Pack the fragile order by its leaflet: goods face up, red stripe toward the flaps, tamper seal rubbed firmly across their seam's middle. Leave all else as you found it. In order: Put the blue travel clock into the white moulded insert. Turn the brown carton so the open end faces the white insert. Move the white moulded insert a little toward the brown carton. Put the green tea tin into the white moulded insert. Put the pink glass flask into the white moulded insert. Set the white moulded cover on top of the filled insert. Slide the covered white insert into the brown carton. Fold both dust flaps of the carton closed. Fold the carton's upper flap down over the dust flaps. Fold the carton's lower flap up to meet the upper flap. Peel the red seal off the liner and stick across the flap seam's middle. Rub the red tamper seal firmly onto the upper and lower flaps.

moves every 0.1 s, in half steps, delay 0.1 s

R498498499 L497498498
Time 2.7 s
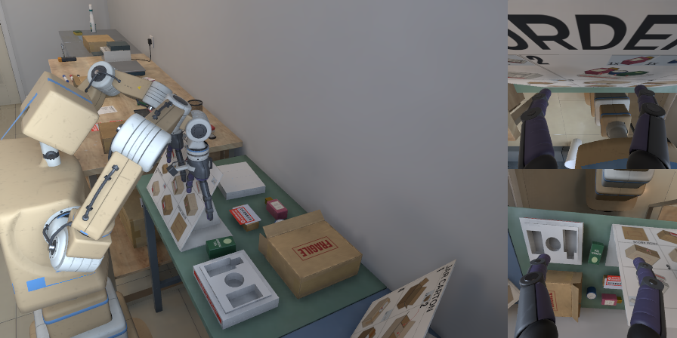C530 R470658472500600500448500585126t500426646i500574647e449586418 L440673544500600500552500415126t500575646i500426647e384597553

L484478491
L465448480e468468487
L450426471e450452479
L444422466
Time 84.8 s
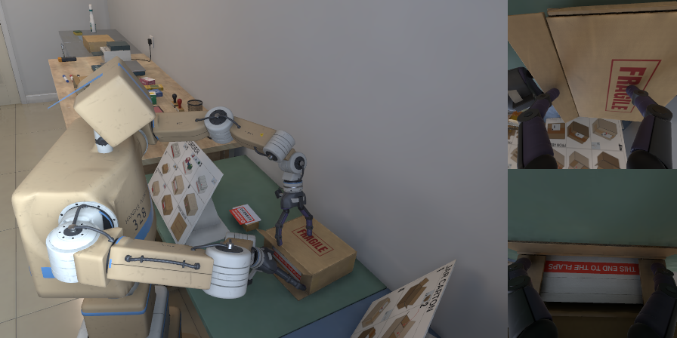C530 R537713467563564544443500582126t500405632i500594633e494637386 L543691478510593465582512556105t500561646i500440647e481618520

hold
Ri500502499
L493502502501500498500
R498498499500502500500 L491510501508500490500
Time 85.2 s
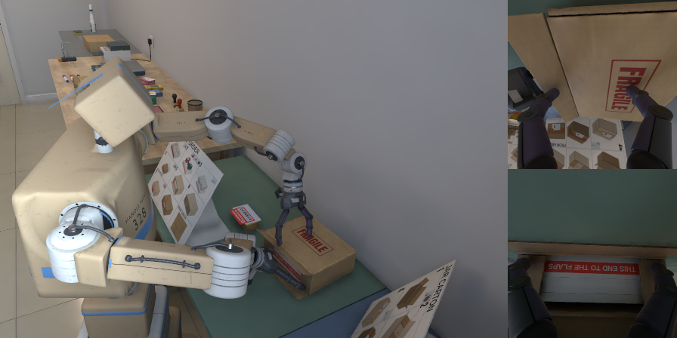C530 R537713467563564544443500582126t500405632i500595633e494637386 L543691478510593465582512556105t500561646i500440647e481618520

L491518501515498480500
Ri500499500 L489524501520498471500
L492524499524500468500t500500501
L494522500521500469500
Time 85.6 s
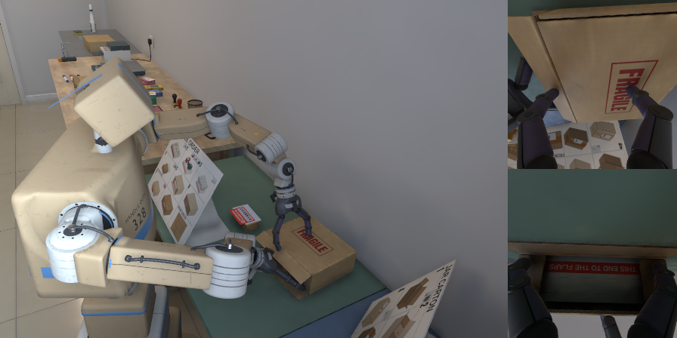C530 R537713467563564543444500583126t500405632i500595633e494637387 L543694478525594476582492557106t500561646i500439646e481616526

L496518499517500476500
Ri500502499 L496514499509500486500
L496512499
L497514501496500505500t500499500
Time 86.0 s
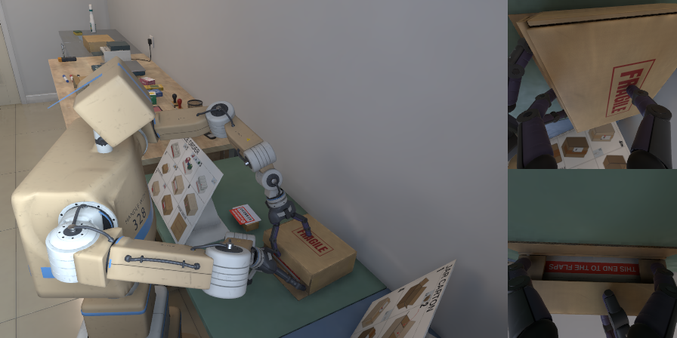C530 R537713467563564543443500582126t500405632i500594633e494637387 L543697478540591485580474555107t500562646i500439646e481616527

L497516501492500510500
hold
Lt500495501
Lt500493501
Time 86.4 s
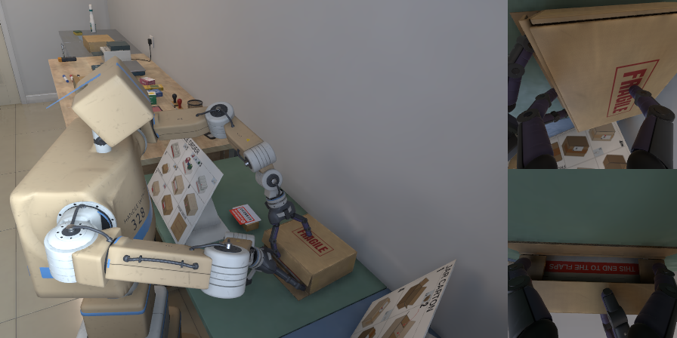C530 R536713467563564543443500583126t500405632i500596633e494637387 L543698477539591484580476555110t500565645i500439646e481617528

Lt500493502
Lt500492502
hold
R498496499t500504504i500495503 Lt500491502
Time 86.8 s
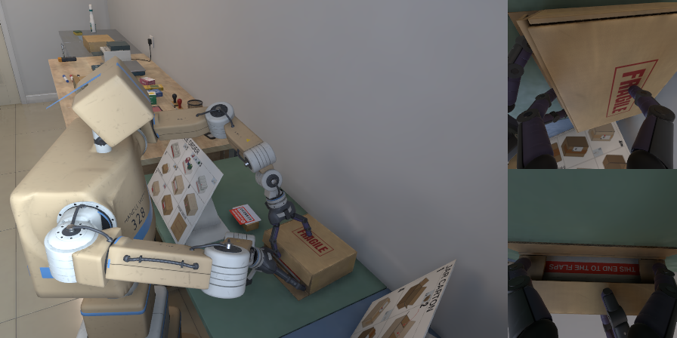C530 R537713467563564543444500583126t500405632i500596633e494638387 L543698478539591484580475555109t500564645i500439646e481617527

R489494494496498499500t500512509i500488508 Lt500491503
R477492486494494500500t500512509i500488508 Lt500491503
R464490475487484502500t500506504i500490507 Lt500490503
R459486465479474506500t500505503
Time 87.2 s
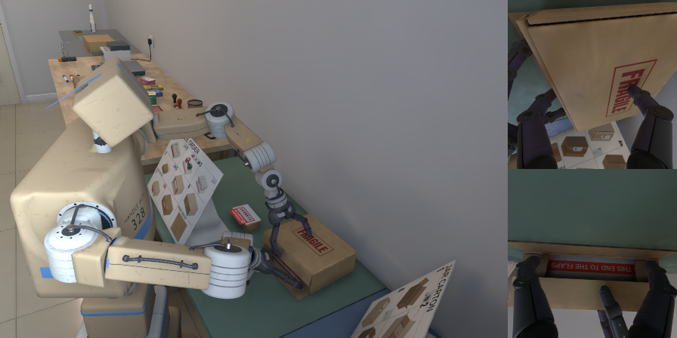C530 R534713465562566543441502581126t500415640i500586639e494637386 L543698478539591484579475555108t500563646i500439646e481617527

R461482459470460507500t500499500i500499501 Lt500490502
R467478455465450509500t500501500i500499500 Lt500489502
R471478454461442510500t500499499i500498501e492428474
R473478455460438512500t500501500i500497502
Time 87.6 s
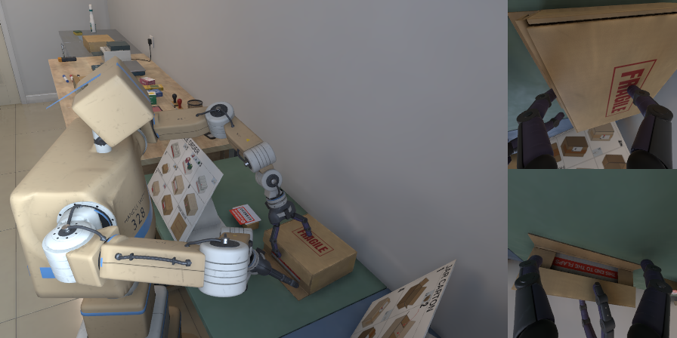C530 R526710456546577544420514559126t500416641i500583642e494627378 L543698478540591485579475556107t500563646i500439646e481617527

R474482458462436512500i500499500 Lt500489502
R478486459466436512500
R482492460470434513500t500502502i500499500 Lt500488502
R485498463472432514500t500499500i500499501
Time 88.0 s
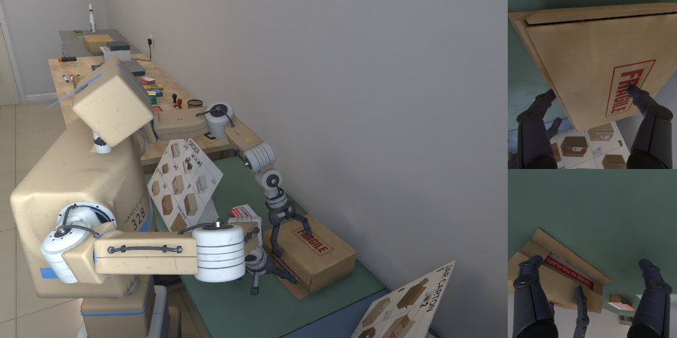C530 R520707447521590538402517514126t500417641i500581642e492616376 L543698478540590485579475556107t500562646i500439646e481617527

R489504465478430516500
R492508468482430517500t500499499i500499501e506504534
R493514470483434518500t500502501i500501500e509516543 Lt500488502
R494516475484440516500i500501500e509522554 Lt500487502
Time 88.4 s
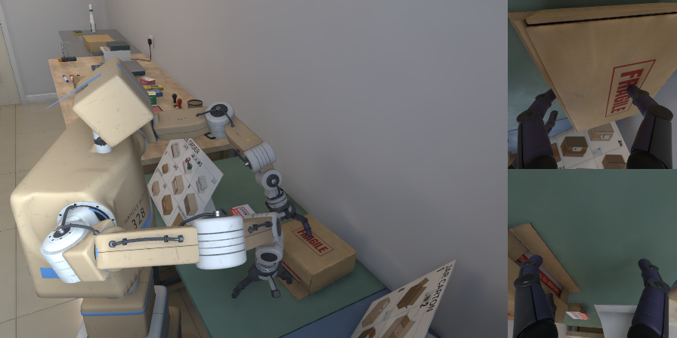C530 R518709440495596528407505465126t500417641i500580643e492613379 L543698478540590485579475556107t500562646i500439646e481617527

R497518484490460509500e507526542
R501522496496480505500e505526529
R506518506e505520523
R509506510e501514523
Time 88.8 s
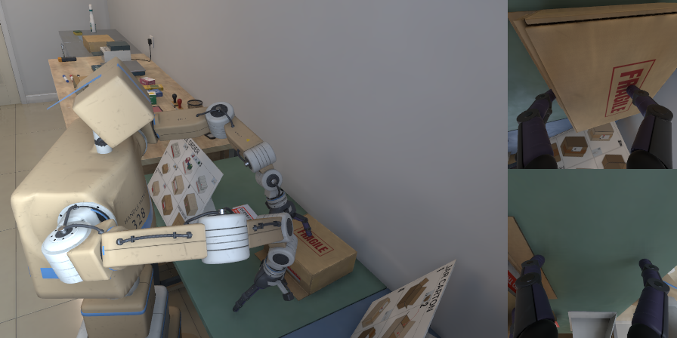C530 R518713437482596520418497443126t500419642i500581643e493617387 L543698478540590485579474556106t500562646i500439646e481617527

R508498507
R501500503498500499500
R502492501
R499486502 Lt500487502
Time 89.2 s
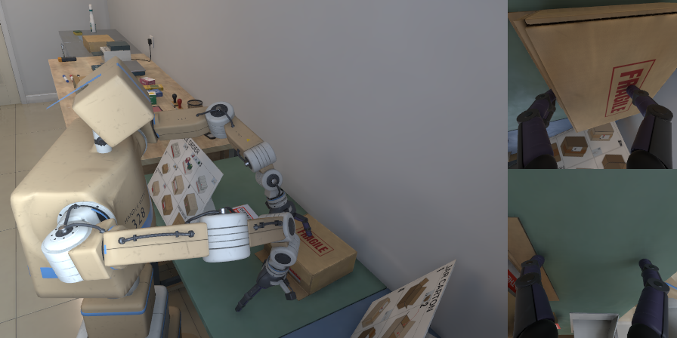C530 R519714438483596520418497443126t500418642i500581643e494619390 L543697478540590485579475555106t500562646i500439646e481617527

R501480503
R503476503
R506476506
R506478506
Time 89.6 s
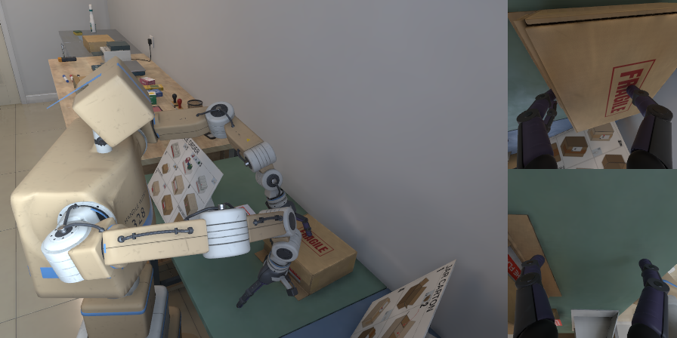C530 R520710438483597520418497443126t500419642i500581643e493617390 L543697478540590485579475555106t500562646i500439646e481617528

R496484501 Lt500486502
R484490490
R477506486
R481520487
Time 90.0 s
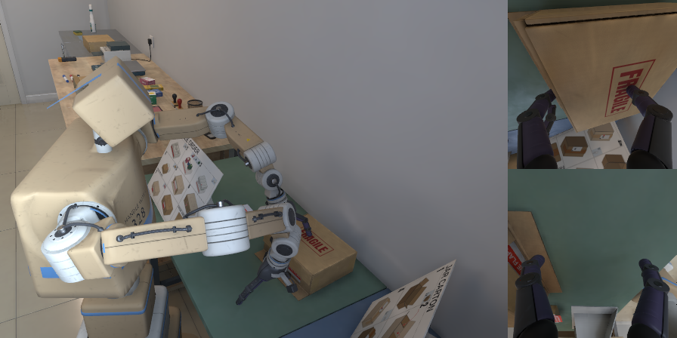C530 R519708438483597520418497443126t500419642i500581643e493615390 L543697478540590485579475555106t500562646i500439646e481617528

R487528494
R498524499
R511514510
R523502518 Lt500486503
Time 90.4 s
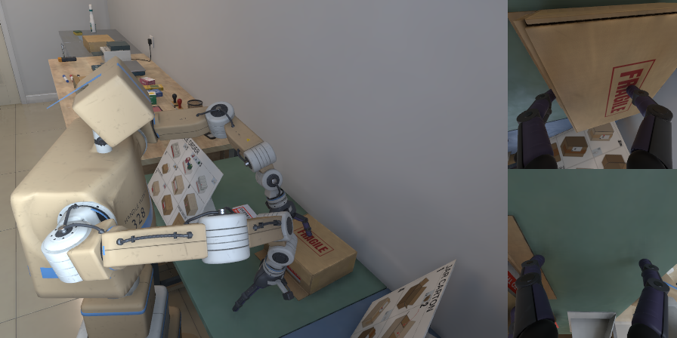C530 R518713437483596520418497443126t500419642i500581643e493618387 L543697478540590485579475555106t500562646i500439646e481617528

R526492522501500498500
R525486519503500497500
R520482515504500495500
R515480511504500495500 Lt500486502
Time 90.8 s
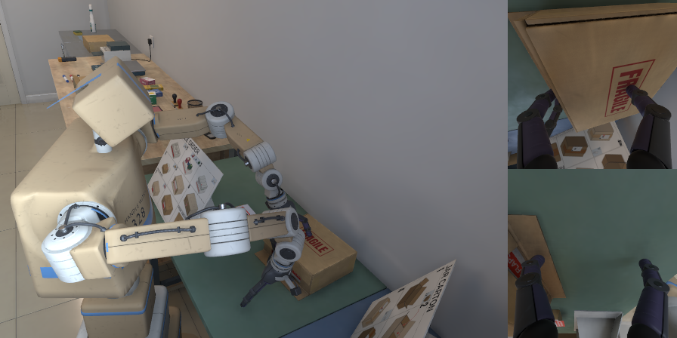C530 R523712441484596521418498443126t500419642i500581643e493619393 L543697478540590485579475555106t500561647i500439646e481617528

R512480508502500494500
R508484507501500496500
hold
R501496503 Lt500486501
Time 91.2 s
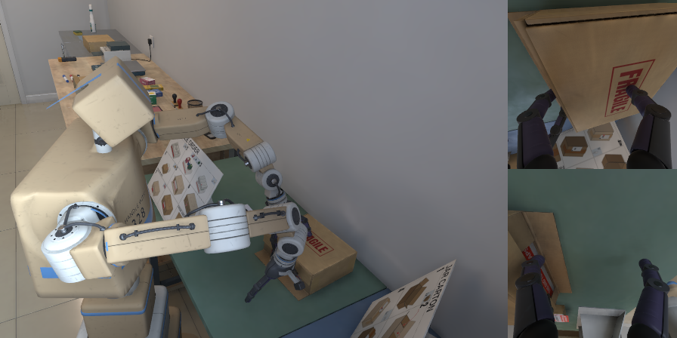C530 R526709442486597522418501443126t500419642i500581643e493618394 L543697478540590485579474555106t500561647i500439646e481617528

R500498500501500498500
hold
hold
R480500489499500502500
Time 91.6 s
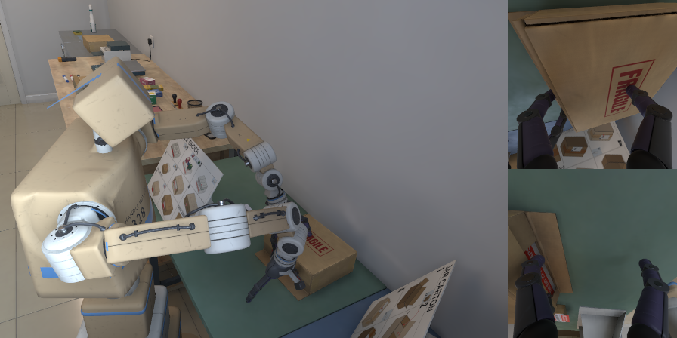C530 R526709442487597522418502443126t500419642i500581643e493617394 L543697478540590485579475555106t500561646i500439646e481617528

R463506477498500506500
R455508472496500507500
R458512473496500507500
R475518485
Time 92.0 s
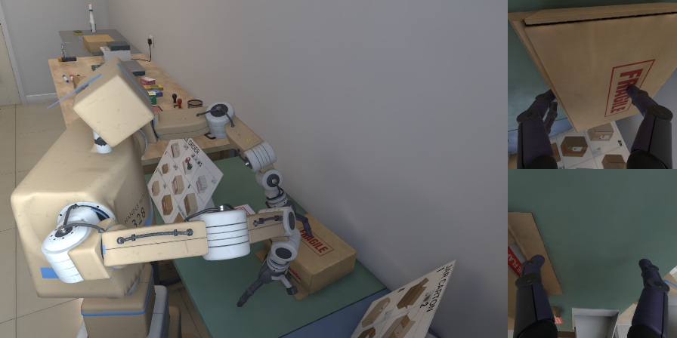C530 R519710438484597521418499443126t500419642i500581643e493617389 L543697478540590485579475555106t500561646i500439646e481617528

R491524495
R506516506
R513504511
R509498510
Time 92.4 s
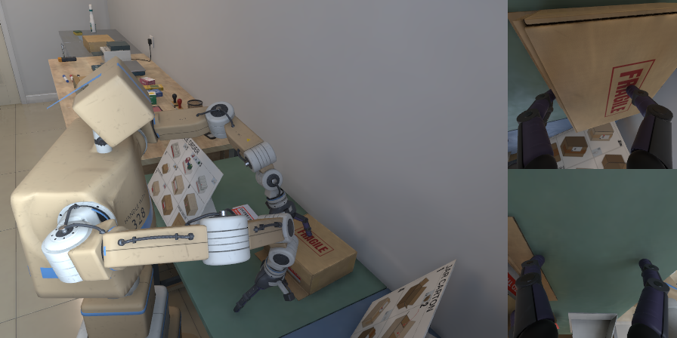C530 R518714438483596520418497443126t500419642i500581643e494619388 L543697478540590485579475555106t500561646i500439646e481617528

R505496504
R501492503
R501486503t500497499
R503478503t500496499
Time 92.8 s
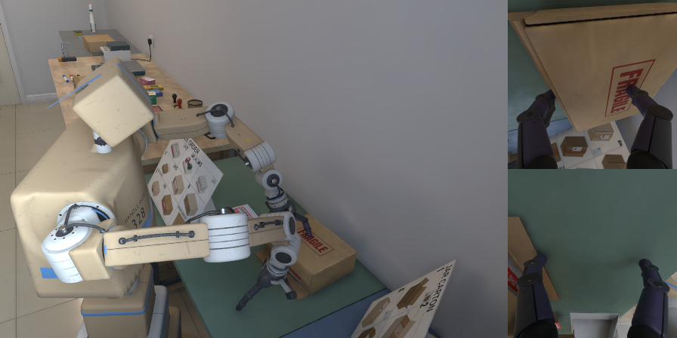C530 R520713438483596520418497443126t500422643i500581643e494619390 L543697478540590485579475555106t500561646i500439646e481617528

R504476506t500495498
R508476507
R506476508t500493497 Lt500485502
R496482501t500493496
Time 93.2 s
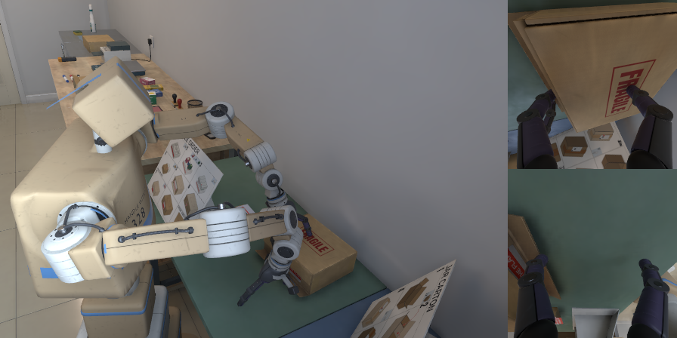C530 R521709439483596520418497443126t500423644i500581643e493617391 L543697478540590485579475555106t500562646i500439646e481617528

R480490489t500492496
R476508483t500499499
R479522487t500502501
R489528494t500503502 Lt500484502
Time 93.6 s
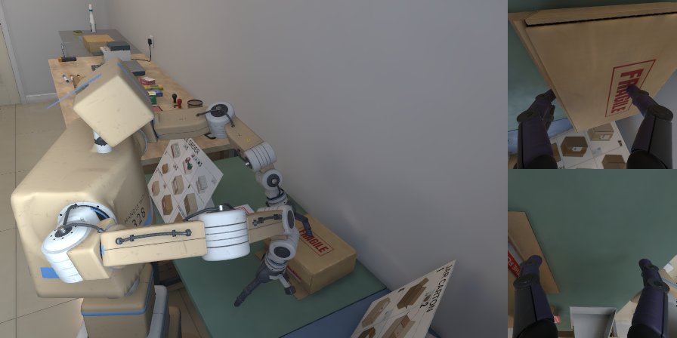C530 R518709437483596520418497443126t500416641i500581643e493615387 L543698478540590485579475555106t500562646i500439646e481617528

R499524502
R513512513
R523500518t500501500
R527492520501502498500
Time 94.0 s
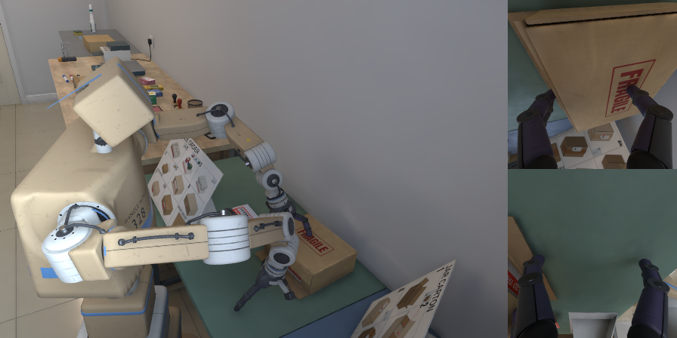C530 R519713438483596520418497443126t500419643i500581643e494619388 L543698478540590485579475555106t500562646i500439646e481617528

R525484519501500496500 Lt500483502
R523480518502500494500t500492497
R521476518504500493500t500490496
R518478517504500493500t500485494
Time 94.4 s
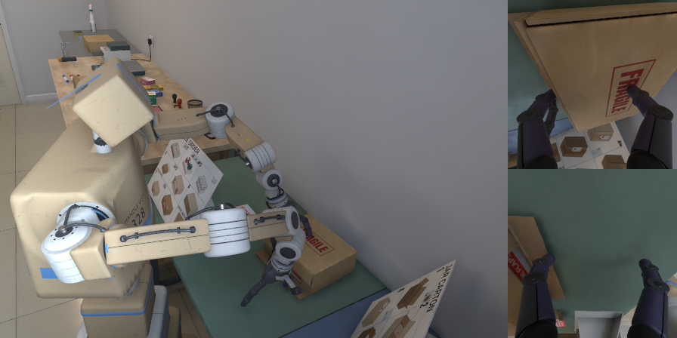C530 R523711440484597520417498444126t500434648i500581643e493619394 L544698478540591485579475556107t500563646i500439646e481617528

R512484515504498493500t500482493
Rt500479492 Lt500481502
Rt500476490
Rt500475489 Lt500480502
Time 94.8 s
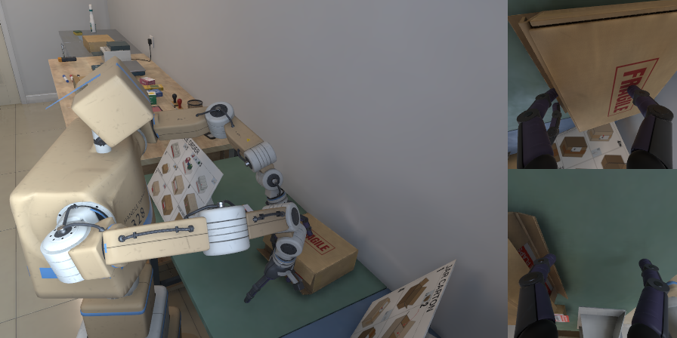C530 R525708442487597522417502444126t500433647i500581643e493617393 L543697478540591485579475556108t500563646i500439646e481617528

R504500508t500475488
Rt500476488 Lt500479502
Rt500478489
Rt500487493
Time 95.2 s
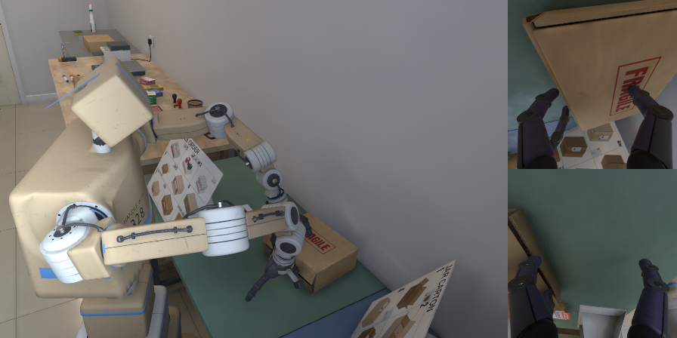C530 R526708443489597524418505443126t500410636i500581643e493617392 L544698478540591485579475556107t500563646i500439646e481617527

Lt500479502
R494500498t500518510i500490504 L487510496
R485496493t500525511i500486504 L477490488
R472492489499502504500t500525510i500487503 L467466487496502511500t500478502i500501500
